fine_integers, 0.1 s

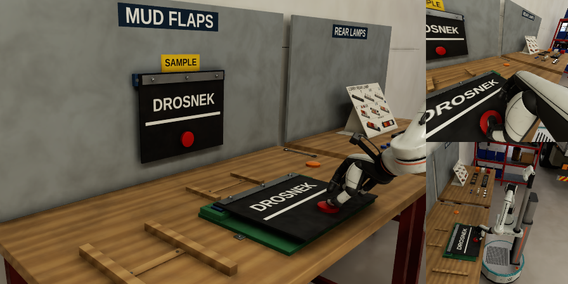R 380 357 61, 54 18 -82, 49 -86 13, 33, tips 24 30 163, 21 106 166, 9 62 105, -14 57 94, -30 56 84. Base. Camera -100 1319 460, 68 -70 -23, -71 -70 1
38022,35743,6147,-28617,-8227,-9226,3310,2448,2990,16311,2145,10646,16646,909,6213,10512,-1391,5710,9350,-3034,5572,8436,0,0,0

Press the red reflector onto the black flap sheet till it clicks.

38228,35474,4689,-28861,-8261,-9250,3806,2064,2484,16501,2128,10607,16649,911,6158,10444,-1401,5701,9306,-3033,5565,8414,23,6,-3
